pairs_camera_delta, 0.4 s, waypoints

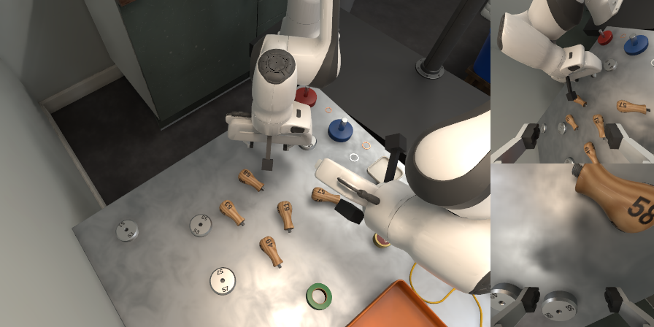R 59 -47 890, 1 47 88, -100 -8 5, 76. L 168 20 638, -47 -41 79, 73 33 60, 76. Camera 796, 0 -48 -88

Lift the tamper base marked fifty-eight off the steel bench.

R: position x=+5 y=-22 z=-13 rotation rx=+0.0 ry=-2.3 rz=-4.3 | L: position x=+8 y=-1 z=-7 rotation rx=+5.3 ry=-5.0 rz=-0.7
